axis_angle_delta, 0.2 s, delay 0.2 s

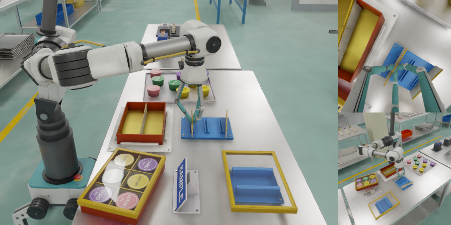R 627 -311 38, 0 0 -100, 100 -2 0, 0, tips 0 -5 199, 4 5 198, -3 5 198. Base. Camera 573 -1235 598, -2 87 -50, 100 2 -1

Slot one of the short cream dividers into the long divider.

position: 0.0 0.0 1.1; rotation: 0.05 -0.99 0.14 0.1; gripper: 5.3; thumb: 0.0 3.2 -1.5; index: -3.4 -2.5 -2.2; middle: 3.3 -2.5 -2.2
base: 0.0 0.0 0.0
